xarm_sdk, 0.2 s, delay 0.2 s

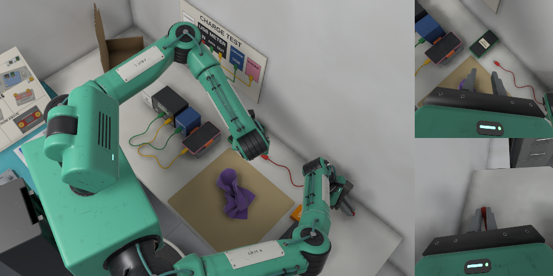R 787 -259 32, 37 -68 -64, -88 -47 -1, 12. L 559 61 188, 33 42 -85, 78 -63 0, 36. Base. Camera 75 -455 1301, 28 46 -84, 87 -50 2
right.set_servo_cartesian([786.7, -259.1, 32.4, -179.0, -50.3, -62.6])
right.set_gripper_position(92)
left.set_servo_cartesian([559.3, 60.9, 188.3, -179.8, -32.1, 51.1])
left.set_gripper_position(277)
base.move(0.0, 0.0, 0.0)

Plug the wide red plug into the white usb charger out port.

right.set_servo_cartesian([755.4, -247.2, 53.6, -178.9, -50.3, -49.1])
right.set_gripper_position(0)
left.set_servo_cartesian([558.6, 60.8, 188.6, -179.8, -32.1, 51.1])
base.move(0.1, 0.0, 0.0)
